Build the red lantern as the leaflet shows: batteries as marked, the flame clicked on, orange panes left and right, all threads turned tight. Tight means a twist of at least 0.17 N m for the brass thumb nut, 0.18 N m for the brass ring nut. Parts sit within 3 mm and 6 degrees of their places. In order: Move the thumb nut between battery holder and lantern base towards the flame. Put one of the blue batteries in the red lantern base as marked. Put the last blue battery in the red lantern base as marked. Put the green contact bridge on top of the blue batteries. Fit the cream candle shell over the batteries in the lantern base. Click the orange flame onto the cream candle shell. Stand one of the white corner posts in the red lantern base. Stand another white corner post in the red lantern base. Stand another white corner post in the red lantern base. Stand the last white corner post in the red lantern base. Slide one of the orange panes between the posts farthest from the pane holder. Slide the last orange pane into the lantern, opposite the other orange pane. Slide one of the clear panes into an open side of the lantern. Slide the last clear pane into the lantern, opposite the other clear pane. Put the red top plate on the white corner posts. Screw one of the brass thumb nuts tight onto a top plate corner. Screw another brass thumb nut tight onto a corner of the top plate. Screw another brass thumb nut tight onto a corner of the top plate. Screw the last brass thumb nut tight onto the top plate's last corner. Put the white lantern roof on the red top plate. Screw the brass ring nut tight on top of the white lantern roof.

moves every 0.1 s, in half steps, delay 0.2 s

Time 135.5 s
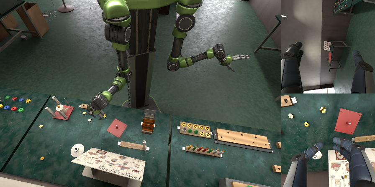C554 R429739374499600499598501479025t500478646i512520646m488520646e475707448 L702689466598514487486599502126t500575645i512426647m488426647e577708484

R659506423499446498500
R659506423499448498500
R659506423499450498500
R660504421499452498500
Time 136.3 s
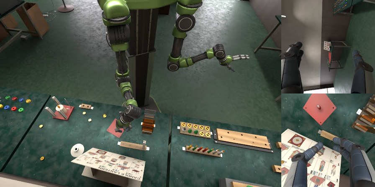C554 R479740350499600500593501536025t500478646i512520646m488520646e475707435 L702689466598514487486599502126t500575645i512426647m488426647e577708484

R630510439499474498500
R601518454499482498500
R565522469501488498500
R534516483
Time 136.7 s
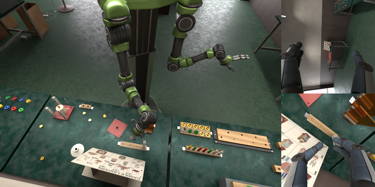C554 R505742336499600500584501554025t500478646i512520646m488520646e483704422 L703689466598514487486599502126t500575645i512426647m488426647e577708484

hold
hold
hold
hold
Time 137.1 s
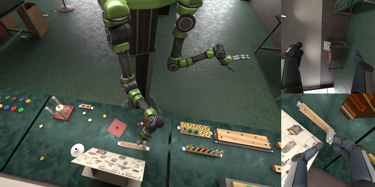C554 R514744332499600501581500558025t500478646i512520646m488520646e487703417 L703689466598514487486599502126t500575645i512426647m488426647e577708484

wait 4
R496500501
hold
hold
hold
R498514501498502499500
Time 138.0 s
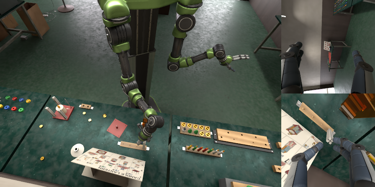C554 R514745332500600500581500559025t500478646i512520646m488520646e487703417 L702689466598514487486599502126t500575645i512426647m488426647e577708484

R499528502
R499542502
R499548502
R499550502
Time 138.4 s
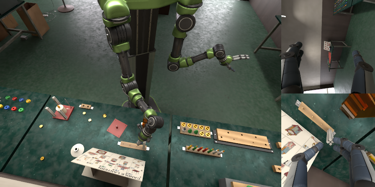C554 R514747332500600500581500558025t500478646i512520646m488520646e487703418 L702689466598514487486599502126t500575645i512426647m488426647e577708484

R499546502
R499542502
R499534502
R498522501
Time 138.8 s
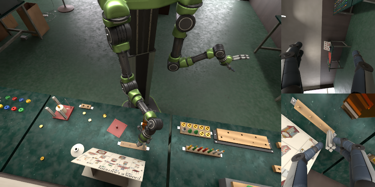C554 R514755332500600500582500558025t500478646i512520646m488520646e487703418 L702689466598514487486599502126t500575645i512426647m488426647e577708484

R498512501
R498504501
hold
hold
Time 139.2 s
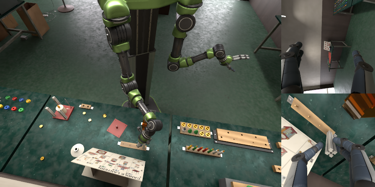C554 R514759332500600500582500558025t500478646i512520646m488520646e487703418 L702689466598514487486599502126t500575645i512426647m488426647e577708484

Rt500505500i500496500m500496500
Rt500506500m500495500
Ri500496500
Rt500506500i500496500m500495500
Rt500506500i500496500m500495500
Rt500501500i500495500m500498500
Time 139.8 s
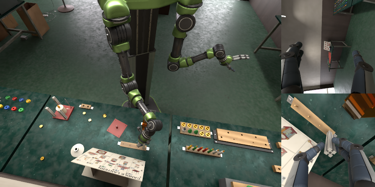C554 R514759332500600500582500558015t500484646i512517646m488516647e487703418 L702689466598514487486599502126t500575645i512426647m488426647e577708484

Rt500503498i500498499m500498499
Rt500506497i500496498m500495498
Rt500511495i500495497m500493497
Rt500510496
Ri500494498
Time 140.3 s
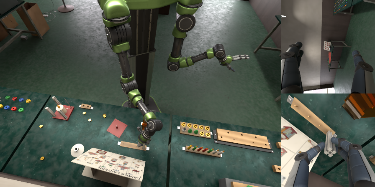C554 R514759332500600500582500558013t500485646i512516647m488515647e487703418 L702689466598514487486599502126t500575645i512426647m488426647e577708484

hold
Rt500508497
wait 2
R498494501 L498494501
R498484501e501484498 L498484501e500484500
R498466501e501466498 L498466501e500468500
R499448502e501450498 L498448501e502452501
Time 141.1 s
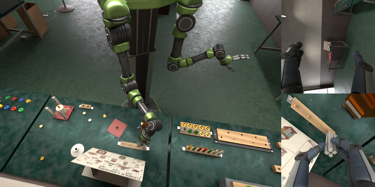C554 R514759332500600500582500558012t500486645i512516646m488515647e487703418 L702689466598514487486599502126t500575645i512426647m488426647e577708484

R499434502e501444498 L497434503e506444500
R499432502e501442498 L497430503e507442498
R498436501e501442498 L499434502e504442499
R498440501e501442498 L499438502e502442499
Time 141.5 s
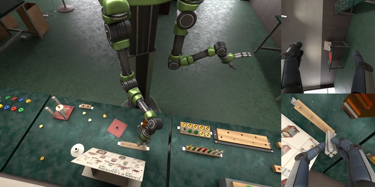C554 R514753332500600500582500558012t500486645i512516646m488515647e487697419 L702684466598514487486599502126t500575645i512426647m488426647e577702484

R498440501e501442498 L499440502e502442501
R498440501e501442498 L498442501e500442500
R498442501e501442498 L498442501e500442500
R498452501e501442498 L498452501e494442500
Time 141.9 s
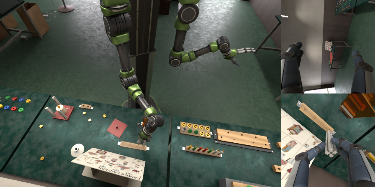C554 R514743332500600500582500558012t500486645i512516646m488515647e487688419 L703673466598514487486599502126t500575645i512426647m488426647e578692484

R499468502e501454498 L498466501e493456502
hold
hold
hold
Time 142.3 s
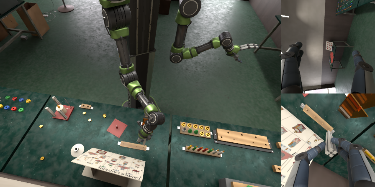C554 R514734332500600500582500558012t500486645i512516646m488515647e487679418 L703665466598514487486599502126t500575645i512426647m488426647e577684484

hold
R463492521500506500500
R426488541500512500500
R384484563500520500500 L497498503
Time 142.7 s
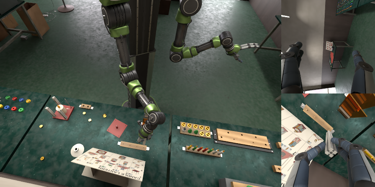C554 R514734332500600500582500558012t500486645i512516646m488515647e487678418 L703664466598514487486599502126t500575645i512426647m488426647e577682484

R360480576500526500500
R347478585500532500500
R342478588500536500500
R342478588500540500500
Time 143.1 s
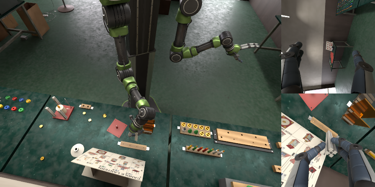C554 R497731341500600499587500549012t500486645i512516646m488515647e480681428 L703664466598514487486599502126t500575645i512426647m488426647e577682484

R342478588502544501500
R341476590501548502500
R341476590501552502500
R341476590501556502500
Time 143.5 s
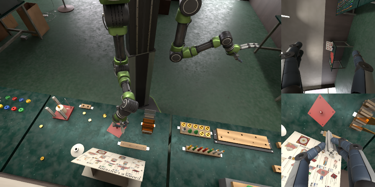C554 R472728355501600499596499529012t500486645i512516646m488515647e473682443 L702664466598514487486599502126t500575645i512426647m488426647e577682484

R341478590501558502500
R341478590501560502500
R341478590501560502500
R339478589501560502500
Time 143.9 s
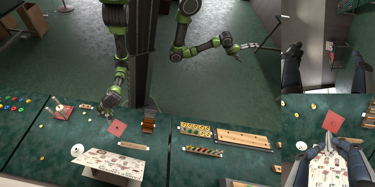C554 R447724368501600500600499499012t500486645i512516646m488515647e474682452 L702664466598514487486599502126t500575645i512426647m488426647e577682484

R339478589501560502500
R339478589501560502500
R339478589501558502500
R337478589501554502500
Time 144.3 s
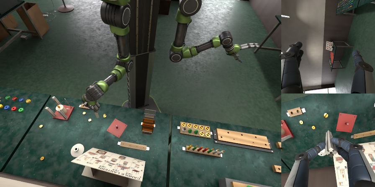C554 R422721382501600499594499467012t500486645i512516646m488515647e477682452 L702664466598514487486599502126t500575645i512426647m488426647e577682484

R337478591501550502500
R337476591502544501500t500507498i500493498m500492497
R337476591502542501500
R337476591501538502500
